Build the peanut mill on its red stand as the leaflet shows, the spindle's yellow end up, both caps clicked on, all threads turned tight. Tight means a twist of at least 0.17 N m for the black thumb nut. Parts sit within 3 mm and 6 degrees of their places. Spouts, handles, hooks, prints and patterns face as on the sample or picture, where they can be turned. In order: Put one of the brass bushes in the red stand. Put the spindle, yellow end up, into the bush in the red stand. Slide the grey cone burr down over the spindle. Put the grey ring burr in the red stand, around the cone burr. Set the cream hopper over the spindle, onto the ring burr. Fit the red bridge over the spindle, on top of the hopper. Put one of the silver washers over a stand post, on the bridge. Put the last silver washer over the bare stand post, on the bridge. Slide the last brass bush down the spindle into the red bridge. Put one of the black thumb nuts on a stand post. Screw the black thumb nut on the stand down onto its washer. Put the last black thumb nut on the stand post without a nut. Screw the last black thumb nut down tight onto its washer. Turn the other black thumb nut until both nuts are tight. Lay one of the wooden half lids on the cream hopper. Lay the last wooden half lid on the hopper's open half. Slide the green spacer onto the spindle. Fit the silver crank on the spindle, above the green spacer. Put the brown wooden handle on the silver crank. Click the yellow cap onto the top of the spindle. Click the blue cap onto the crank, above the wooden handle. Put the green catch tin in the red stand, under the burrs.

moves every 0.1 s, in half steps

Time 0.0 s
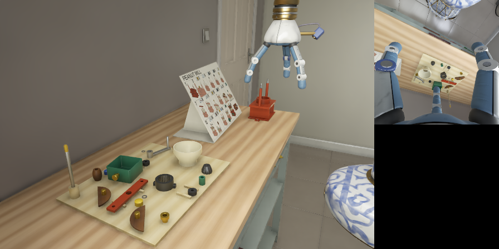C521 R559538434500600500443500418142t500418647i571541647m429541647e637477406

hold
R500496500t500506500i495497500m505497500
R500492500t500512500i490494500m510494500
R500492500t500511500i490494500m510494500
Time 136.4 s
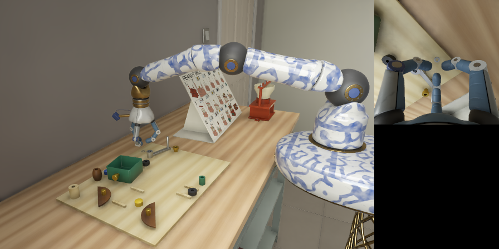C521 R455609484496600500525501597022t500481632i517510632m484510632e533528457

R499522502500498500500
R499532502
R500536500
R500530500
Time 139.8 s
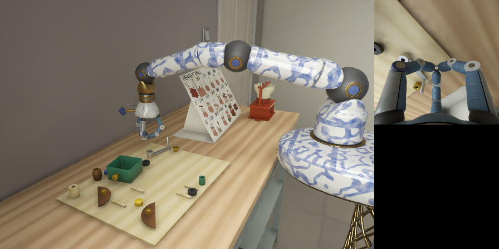C521 R461607494496600500525501597009t500487632i511506632m489506632e537527465

B500475500
hold
hold
hold
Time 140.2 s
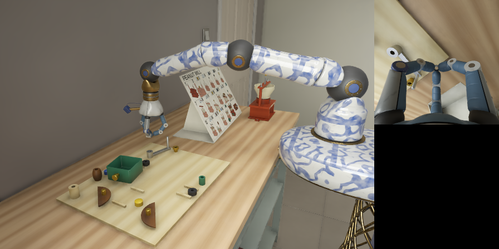C521 R462607497496600500525501597009t500487632i511506632m489506632e541527471

hold
hold
hold
R500498500i496497497m505499497
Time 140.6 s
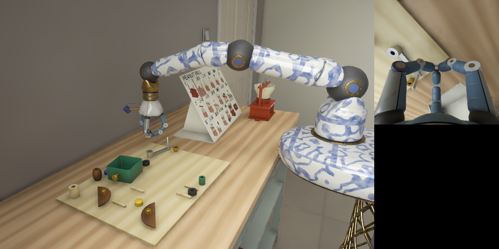C521 R462607497496600500525501597009t500487632i511506632m489506632e540527471

R502488501
R502472501500498500500
R506448500500496500500
R510426502500494500500
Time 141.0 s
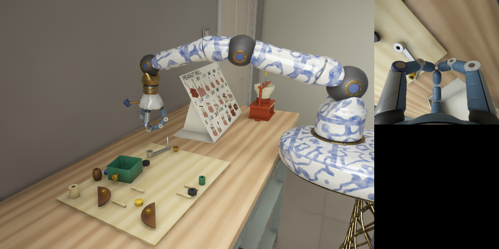C521 R463598497496600500523501597009t500487632i511505633m490507632e542523470

R524404505500490500500
R535392509500490500500
R550390510501490498500
R559392513501490498500
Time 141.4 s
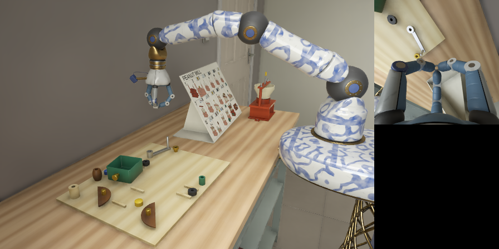C521 R472575499495600500515500599009t500487632i511505633m490507632e549506469

R570396518499490497500
R578402520499490497500
R583408523501488498500
R588414526501488498500i495498497m504497498
